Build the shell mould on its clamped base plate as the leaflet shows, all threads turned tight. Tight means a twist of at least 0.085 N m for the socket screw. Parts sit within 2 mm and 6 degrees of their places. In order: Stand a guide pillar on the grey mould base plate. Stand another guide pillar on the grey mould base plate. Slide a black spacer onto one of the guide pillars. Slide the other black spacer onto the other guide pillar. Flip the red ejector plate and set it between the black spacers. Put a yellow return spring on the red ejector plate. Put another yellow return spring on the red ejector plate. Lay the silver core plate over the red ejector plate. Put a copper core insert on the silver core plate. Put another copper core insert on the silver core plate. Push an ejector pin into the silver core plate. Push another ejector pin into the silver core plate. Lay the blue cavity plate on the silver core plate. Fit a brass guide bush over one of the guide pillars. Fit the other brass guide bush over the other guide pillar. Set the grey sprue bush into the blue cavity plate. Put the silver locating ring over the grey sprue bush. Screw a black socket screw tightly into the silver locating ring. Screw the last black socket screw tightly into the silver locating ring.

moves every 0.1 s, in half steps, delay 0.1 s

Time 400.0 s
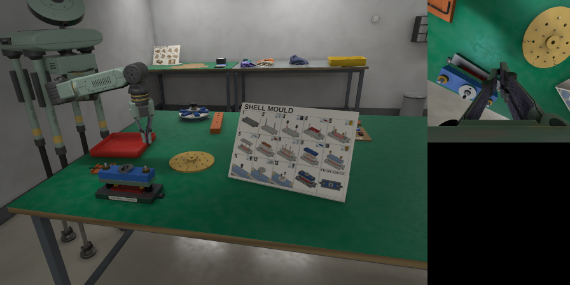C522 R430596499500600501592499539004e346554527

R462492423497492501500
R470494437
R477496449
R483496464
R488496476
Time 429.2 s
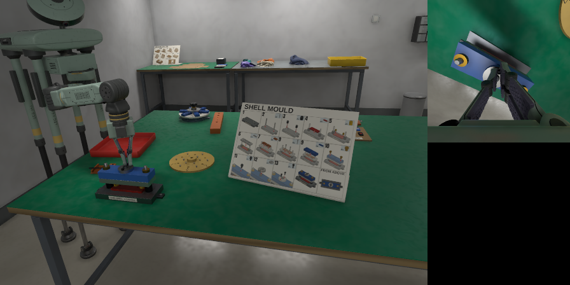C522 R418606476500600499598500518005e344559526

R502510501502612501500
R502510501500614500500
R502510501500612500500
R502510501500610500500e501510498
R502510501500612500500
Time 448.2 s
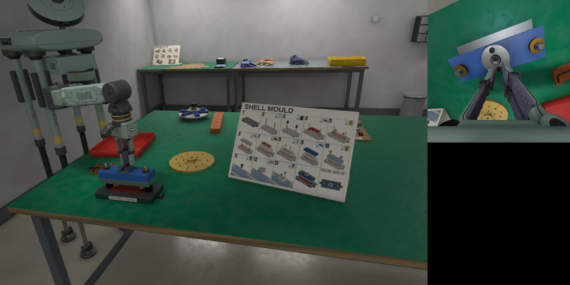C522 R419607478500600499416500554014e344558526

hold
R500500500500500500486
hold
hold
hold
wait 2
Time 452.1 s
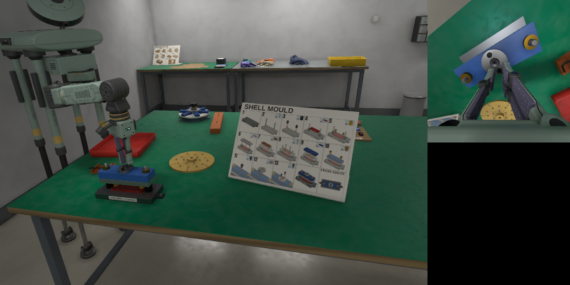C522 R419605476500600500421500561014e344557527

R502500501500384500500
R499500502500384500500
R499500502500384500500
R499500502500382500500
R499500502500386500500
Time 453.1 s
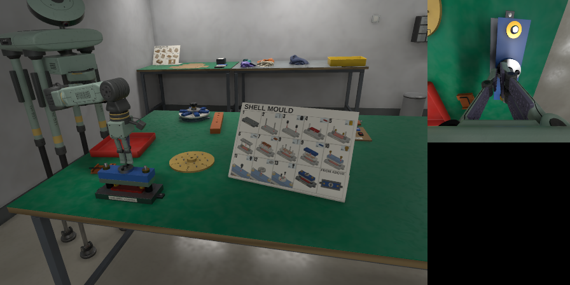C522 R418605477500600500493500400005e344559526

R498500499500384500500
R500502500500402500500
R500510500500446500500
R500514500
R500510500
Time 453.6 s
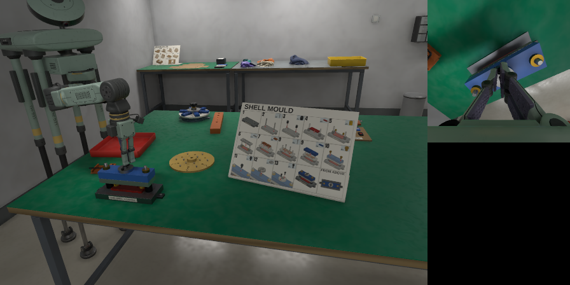C522 R418606477500600500573500431005e344559526

hold
hold
R500510500500548500500
R500510500500598500500
R502510501500618500500
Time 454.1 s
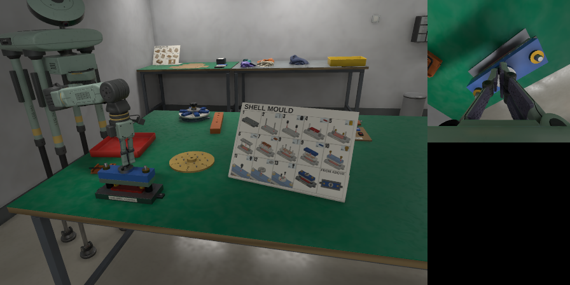C522 R418606477500600499556499417003e344559526

R502510501502620501500
R502510501503618499500
R502510501500618500500
R502510501500618500500
R502510501500616500500
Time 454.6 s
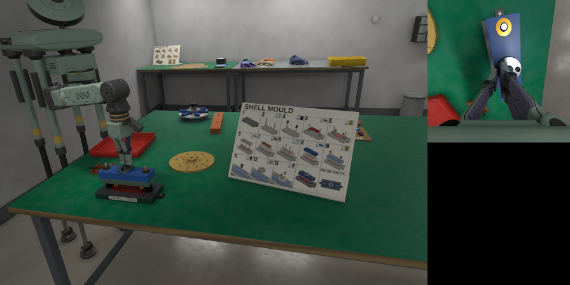C522 R418606477500600499452499412005e344559526

R502510501502618501500
R502510501503620499500
R500510500500618500500e501510498
R500510500500610500500
R501510498502572501500
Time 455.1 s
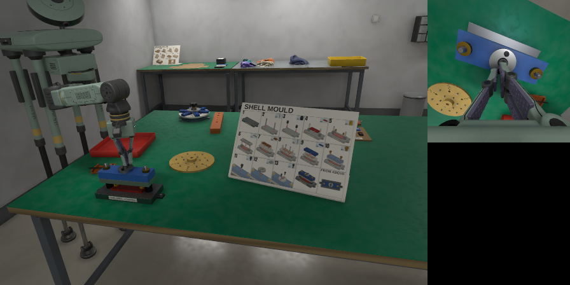C522 R419606477500600499400500501003e344559526

R498510499502528501500
hold
hold
R498498499
R498488499502498501509
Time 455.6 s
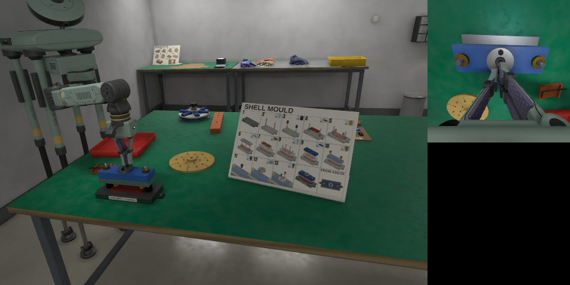C522 R419606476500600499402500522002e344559526

R500486500500482500500
R500490500500462500500
R500496500500434500500
R500498500500410500500
R500496500500398500500
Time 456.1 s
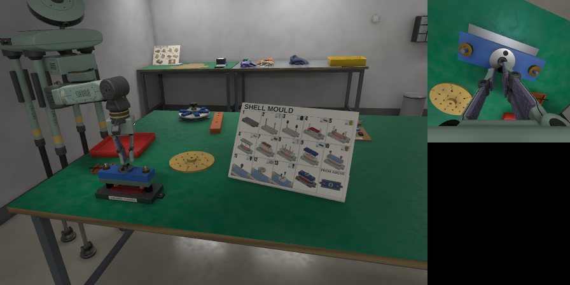C522 R419604476500600500401500484015e345558527

R500496500500396500500
R499496502500394500500
R499496502500394500500
R499496502500392500500
R500496500500394500500
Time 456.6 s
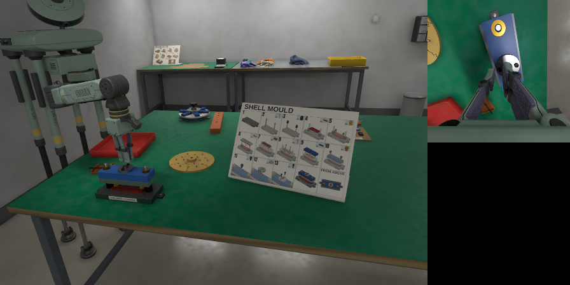C522 R419603477500600500460500409015e345557527

R498496499500396500500
R499496502500394500500
R499496502500392500500
R499496502500394500500
R497498501500394500500
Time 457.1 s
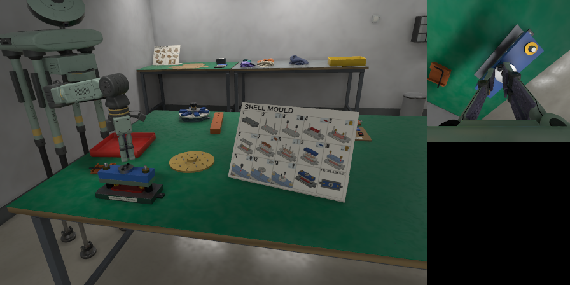C522 R418602477500600500555500416015e344557527

R496498503500394500500
R498498504500394500500
R499496502500392500500
R499496502500396500500
R498498504500400500500
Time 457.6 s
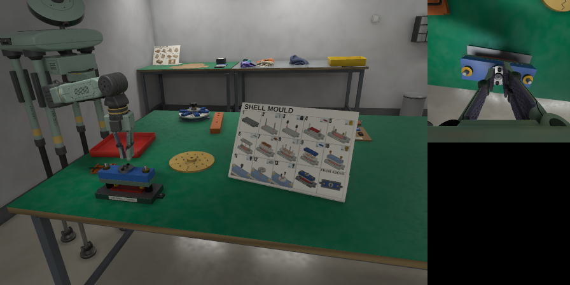C522 R418601477500600500600500500015e344556527

R498498504500418500500
R499498502500440500500
R500500500500470500500
R500500500500492500500
hold
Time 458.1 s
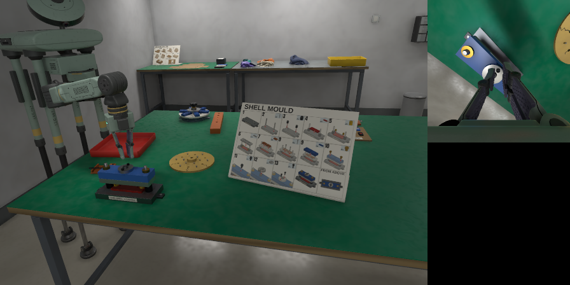C522 R417601478500600500585500553015e343556526

hold
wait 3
R501512498
R499522497499500502500
R498528499
R500524500
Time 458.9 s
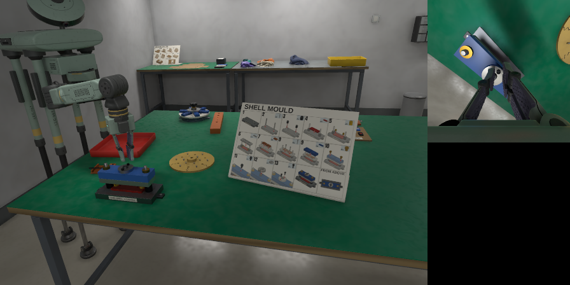C522 R417604478500600500585500553015e343557526

R500518500
R500510500
R500506500
hold
hold
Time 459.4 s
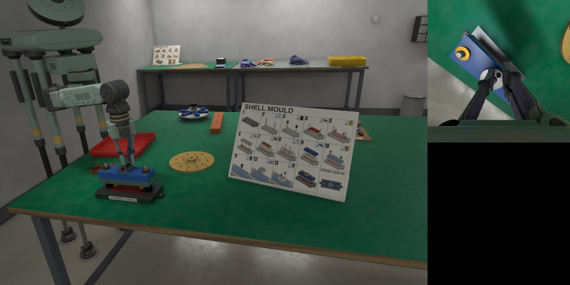C522 R417607478500600500585501553015e342559526

hold
R500500500500500500485
hold
hold
hold
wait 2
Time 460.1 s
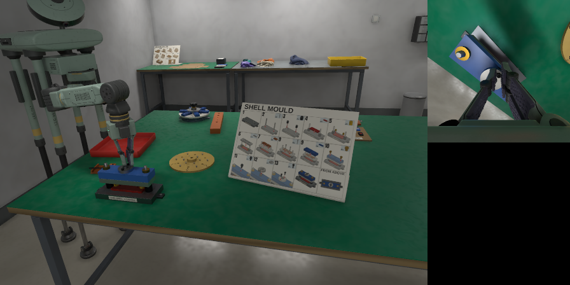C522 R417607478500600500585501553008e342560526

R500500500500506500500
R500500500500516500500
R502500501500524500500
R502500501500526500500e503510499
R502500501500528500500
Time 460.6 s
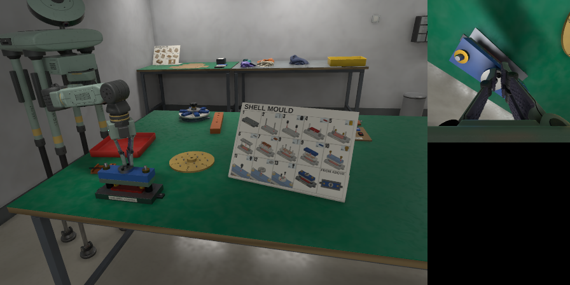C522 R418607478499600500590501543008e342559526

R502500501500528500500
R502500501500524500500
R500500500500496500500
hold
hold
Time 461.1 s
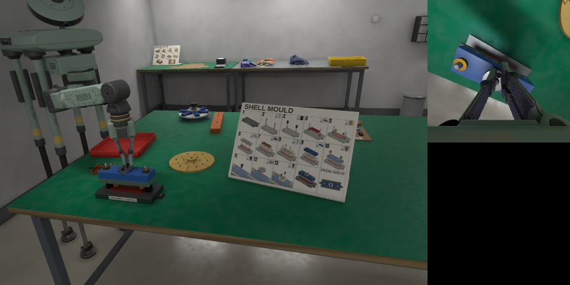C522 R418607478499600500596501529008e343561526

hold
hold
R500500500500500500510
R500500500500500500506
hold
hold
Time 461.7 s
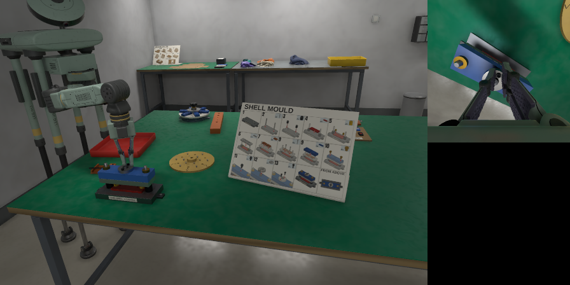C522 R418607478499600500595501531014e343561526

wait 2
R500498500
R500486500
R501470498500500500540
R498454490500500500540
R497446480500500500540
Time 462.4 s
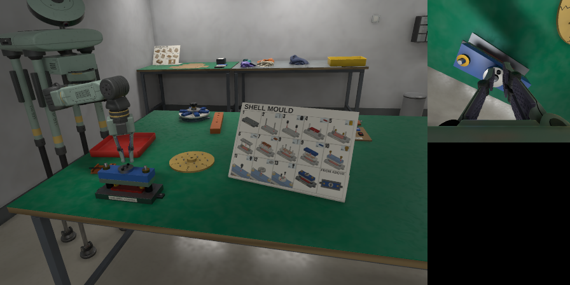C522 R418603477499600500595501531018e344559526

R498448478500500500540
R498456478500500500540
R499468481500500500540
R499478486500500500537
hold
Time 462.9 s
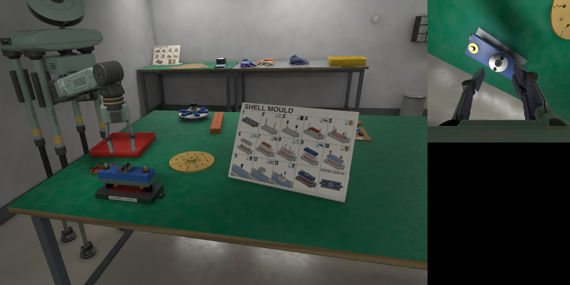C522 R417591472500600500595500531061e350552529

hold
R500500500
hold
hold
hold
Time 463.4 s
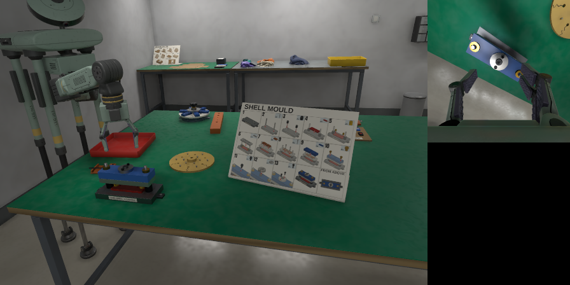C522 R417590471500600500595500531084e351551529

hold
hold
hold
hold
hold
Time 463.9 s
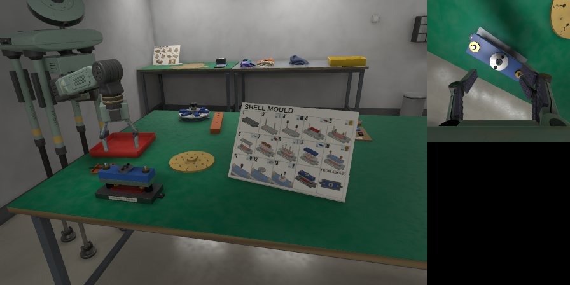C522 R417590472500600500595500531084e351551529

done
